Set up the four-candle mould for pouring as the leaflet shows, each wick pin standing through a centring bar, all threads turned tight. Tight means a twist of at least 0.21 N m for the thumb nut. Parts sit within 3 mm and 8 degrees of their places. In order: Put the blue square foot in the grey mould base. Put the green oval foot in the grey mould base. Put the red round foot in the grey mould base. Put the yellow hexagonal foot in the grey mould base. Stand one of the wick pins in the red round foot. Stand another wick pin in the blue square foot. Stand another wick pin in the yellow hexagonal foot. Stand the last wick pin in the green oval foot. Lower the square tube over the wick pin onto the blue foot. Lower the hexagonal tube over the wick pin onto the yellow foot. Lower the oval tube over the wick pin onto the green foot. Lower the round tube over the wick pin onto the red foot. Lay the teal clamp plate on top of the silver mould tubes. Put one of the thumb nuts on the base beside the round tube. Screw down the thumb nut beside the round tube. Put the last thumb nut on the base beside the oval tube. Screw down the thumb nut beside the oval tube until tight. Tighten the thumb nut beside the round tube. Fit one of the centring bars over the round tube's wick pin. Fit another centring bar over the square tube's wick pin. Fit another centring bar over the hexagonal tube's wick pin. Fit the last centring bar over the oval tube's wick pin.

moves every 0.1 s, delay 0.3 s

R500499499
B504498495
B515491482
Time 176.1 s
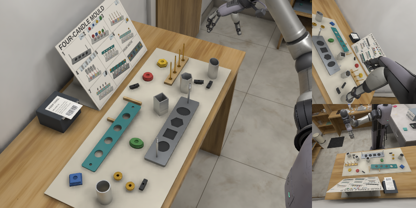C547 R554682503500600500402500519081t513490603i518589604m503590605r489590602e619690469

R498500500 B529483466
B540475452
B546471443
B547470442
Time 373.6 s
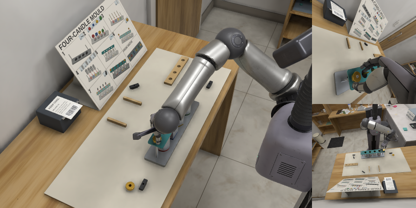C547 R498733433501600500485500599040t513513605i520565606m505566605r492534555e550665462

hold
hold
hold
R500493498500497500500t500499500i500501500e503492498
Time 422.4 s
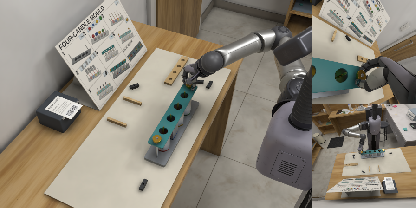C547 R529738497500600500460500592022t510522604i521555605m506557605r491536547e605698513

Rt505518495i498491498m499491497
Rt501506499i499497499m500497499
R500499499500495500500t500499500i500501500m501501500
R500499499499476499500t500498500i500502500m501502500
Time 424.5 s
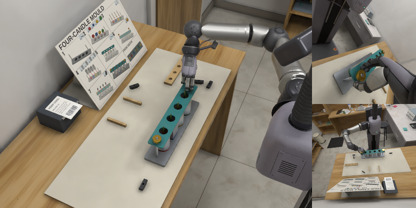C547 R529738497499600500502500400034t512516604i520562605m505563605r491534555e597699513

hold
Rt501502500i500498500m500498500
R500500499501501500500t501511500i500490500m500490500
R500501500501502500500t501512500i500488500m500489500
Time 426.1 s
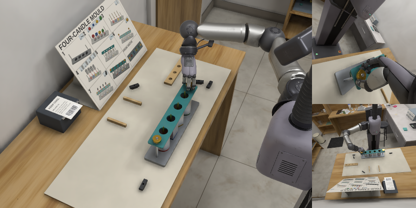C547 R530738497500600500489500401021t509523604i521555604m504557605r491534550e602699513

R499500499500518500500t510530487r500501498
R499500499500511500500
hold
Rt512531487
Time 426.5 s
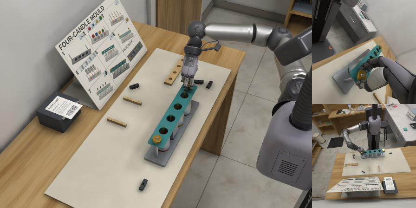C547 R530738497500600500466500406020t508523604i521555604m504557605r491535548e608699513

hold
Rt511527490i497488497m500487495
R499500499500498500500t505512497i498495499m500494498
R499500499500495500500t500499500i500501500m500501500
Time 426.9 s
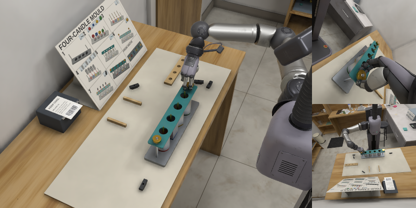C547 R530738497500600500457500410020t508523604i521555604m504557605r491536547e610699513

Rt500498500i500502500m500502500
R499500499501497500500t500498500i500503500m500503500
Rt500497500i500504500m500504500
Rt502493500i500508500m500508500r500499503
R500500499500500500500t504494500i499509500m501507500r500498505
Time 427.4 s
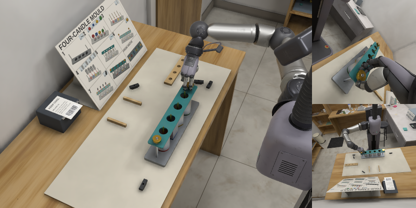C547 R530738497500600499461499408024t507520604i521556605m504558605r491536547e609699513

Rt504497500i499509500m501507500r500498506
Ri498507500m502504500r500499505
Rt502504501i499501501m501500501r500500504
R499500499t501512501i500489501m500489501
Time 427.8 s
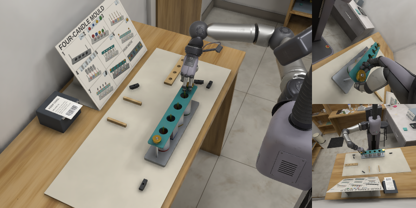C547 R529738497500600500462500408037t509515604i521563605m504565605r491535549e609699513

R499500500500502500500t501512500
Rt500511500i500487500m500488500
R500501500500503500500t500504498i500496499m500498499
R500501499501503500500t501514496i499495498m500496498r500500499
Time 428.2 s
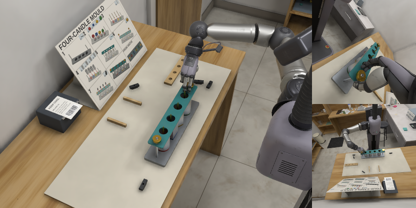C547 R529738497500600500462500408035t512518605i520566606m505565605r491534555e609699513

R500501499501503500500t503526490i498490496m499491495r500500497
R500501499501503500500t504533486i498486495m499487494
R499500498500503500500
R499500498500507499500i498485495m500486494r500500498
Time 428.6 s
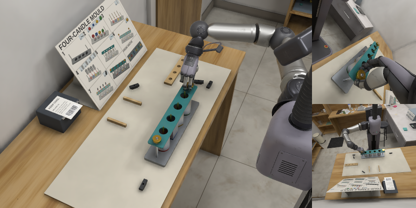C547 R529738497500600499459499409024t512521605i520558605m505558605r491534555e610699513

R499500498500511500500r500500498
R499500498500515500500r500500498
R499500498500516500500t507532486i498486496r500500498
R499500498500517500500
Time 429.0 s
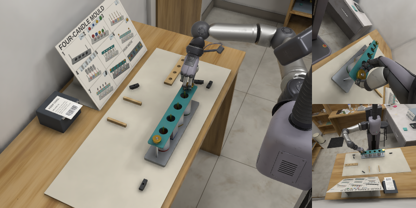C547 R529738498500600500455500411022t511523604i520557605m505557604r491534552e611699513

R499500499500517500500t510532486r500501498
R498500499500517500500
R499500499500517500500
R499500498500517500500t513532486r500501499
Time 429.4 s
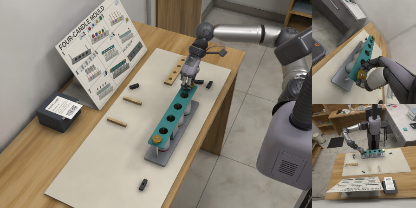C547 R530739497500600500440500420021t508523604i521556604m505558604r491534550e615699513

R499500498500518500500
R498500499500518500500
R498500499500517500500t514532485i496488496r500501499
R498500499500513500500
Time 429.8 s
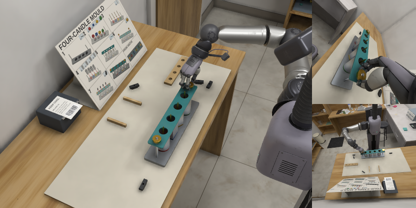C547 R530739497500600500425500433020t507524604i522555604m505558604r491535548e619700512

hold
Rt515533485m499485494
hold
Rt516533484
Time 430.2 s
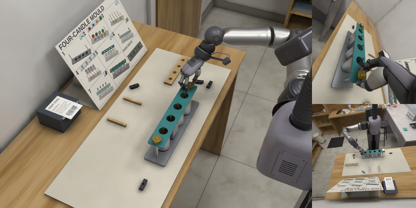C547 R530739497500600500414500448021t507523604i521555604m505558604r491536547e622700512

Rt513529488i497489497m500487495
R498500500500499500500t507513497i499495499m500495498
R498500500501496500500t500499500i500501500m500501500
R498500500501496500500t500498500i500502500m500502500
Rt500498500i500503500m500503500
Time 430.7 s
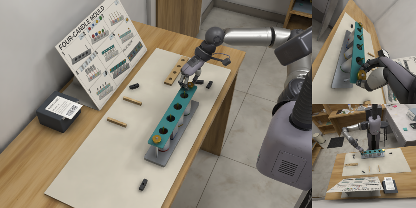C547 R530739497500600500413500450021t507523604i521555605m504558604r491536547e622700512

R499500500500499500500t501497500i500504500m500504500
Rt503492499i500509500m500506500r500499503
Rt504493500i499510501m501503501r500498505
Rt504496500i499510500r500498506
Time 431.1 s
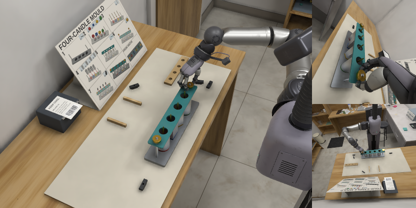C547 R529738497500600500415500447027t507520604i521557605m504560605r491536547e621700512

Rt503500501i498507501m501501501r500499505
Rt502504500i499500500m501498500r500499504
R500500498500501500500t501512500i500489500m500490500
R500500498500502499500t501513500m500488500
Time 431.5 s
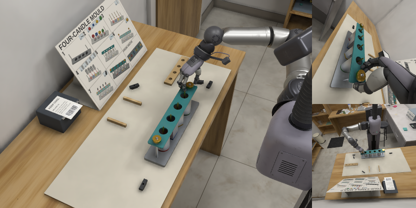C547 R529738497499600500416499446040t511513604i520568605m505564605r491534552e621700512

R500500498500503499500t500511500i500488500m500489500
Rt501498500i500488500m500501500
R500502498500503500500t502511497i500498499m500494497r500500499
R500502499500503500500t503524492i499495498m499489495r500500498
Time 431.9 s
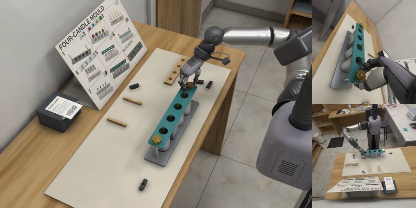C547 R529738497500600500415500448026t512519605i520560605m505557606r491533555e622700512

R500501499500503500500t505536485i498491496m499484493r500500497
R500501499500503500500t505533486i498489496
R499501499500507500500t506533486i498487495m499482492r500500498
R499501499500511500500i498487496r500500498
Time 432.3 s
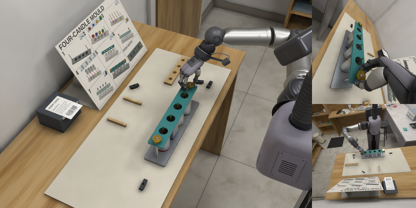C547 R529738497500600500413500450023t511521604i520556605m505556605r491534554e622700512

R499500499500515500500r500500498
R499500500500517500500
R499500500500517500500t510532486r500501498
R499500500500517500500
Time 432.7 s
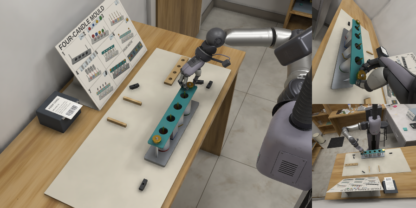C547 R529738497500600500409500458021t508522604i520555605m503556605r491534551e623700511

R499500500500517500500
R499500499500517500500t512532486r500501498
R499500498500517500500
R499500498500517500500
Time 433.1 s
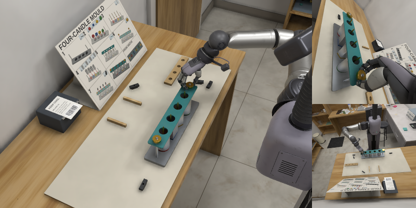C547 R529738497500600500403500476020t507523604i520555605m503555605r491534549e625700511

R499500499500518500500
R499500498500517500500t516532486i497487495r500501499
R499500499500513500500
hold
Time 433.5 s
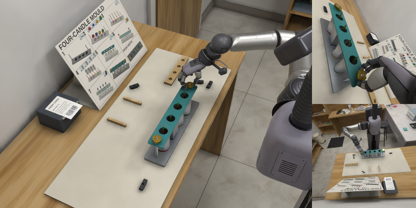C547 R529738497500600500400500496019t505523603i521555605m503555605r491535547e626701511

Rt519532486
hold
hold
hold
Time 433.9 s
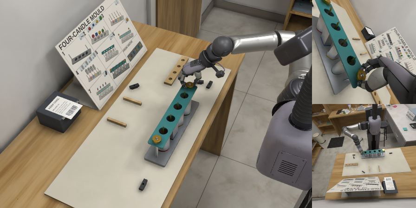C547 R529738497499600500400499509019t505523603i521555604m503555605r491536546e626701511

R500500498500498499500t512521493i498491497m501490496
R500500498500496500500t502504500i500499500m500498500
R499500498500496500500t500499500i500501500m500501500
Rt500498500i500503500m499502500
Rt501497500i500504500m500503500
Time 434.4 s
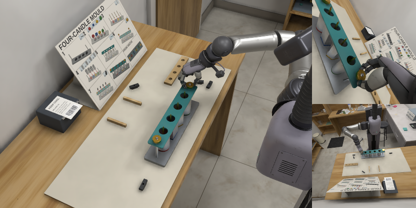C547 R529738497500600500400500508020t505523604i521555605m503555605r491536546e626700511

Rt503493500i500506500m500506500r500499501
R500500499t506492500i499506500m501509500r500499504
Rt509493500i499503500m501510500r500499504
Rt509495500m502508500r500499505
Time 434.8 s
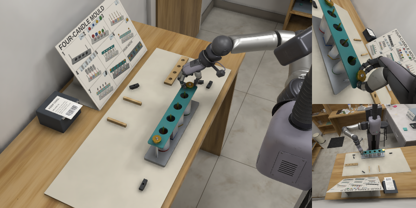C547 R529738497499600500400499505025t504520604i521558605m503557605r491536546e626700511

Rt506498501i500501501r500499505
Rt501502501m502503501r500499504
Rt498503501m502501501
R499501499t498503500i500501500m500496500r500500501
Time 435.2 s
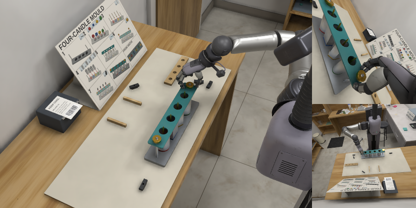C547 R529738497500600500400500505040t512512604i520563605m504567605r491535551e626701511

Rm500499500r500500501
Rt500507499i499497499m499497499r500500499
Rt501512498i499494499m500496499r500500497
Rt501512498m500495499
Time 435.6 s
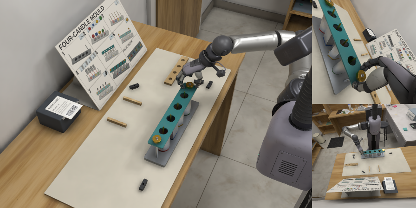C547 R529738497499600500400499505040t513513605i520564605m506568605r492534555e626701511

Rt500497501i501503501m500499501r500500502
R498495499501499500500t499491501i501506501m500502501
R498484497501498500500t499490501i501507501
R496477493500493500500i500504500
